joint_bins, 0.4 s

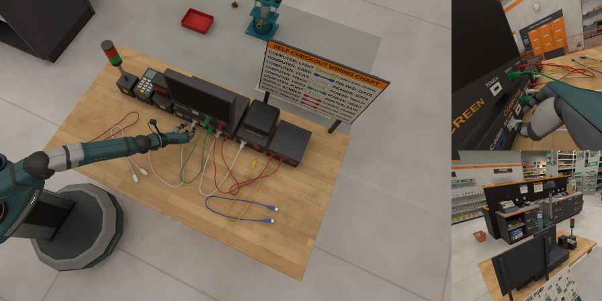R joints -49 67 52 -4 73, 602 683 919, -1 87 -49, 100 -1 -3, 12, tips 15 28 124, 15 66 125, 7 44 74. Torso joints 570. Base. Camera 986 257 2088, -15 31 -94, 91 42 0

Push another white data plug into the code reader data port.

129 100 171 113 128 43 128 125 128 128 130 128 128 128 128 128 128 128 128
